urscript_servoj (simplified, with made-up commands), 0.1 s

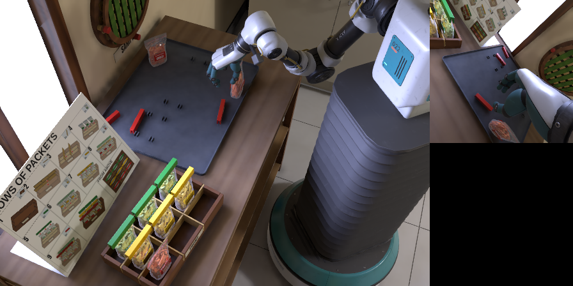R joints 11 16 130 6 -107 23, 416 -302 984, -3 2 -100, 95 -30 -4, 30, tips 15 24 124, 24 69 125, 6 69 125, -10 40 66, -22 39 59. Torso joints 380. Base. Camera 808 609 2044, -21 -54 -82, -93 36 0
servoj([0.1888, 0.2839, 2.2760, 0.0998, -1.8597, 0.3972])
rq_move(174)
set_thumb([0.015, 0.024, 0.124])
set_index([0.024, 0.069, 0.125])
set_middle([0.006, 0.069, 0.125])
set_ring([-0.010, 0.040, 0.066])
set_little([-0.022, 0.039, 0.059])
set_torso([0.380])
set_base([0.000, 0.000, 0.0000])

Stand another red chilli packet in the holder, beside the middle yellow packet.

servoj([0.1905, 0.2782, 2.2746, 0.0931, -1.8607, 0.3918])
rq_move(175)
set_index([0.023, 0.070, 0.125])
set_middle([0.005, 0.069, 0.124])
set_ring([-0.010, 0.040, 0.067])
set_little([-0.021, 0.039, 0.060])
set_base([-0.006, -0.003, -0.0922])
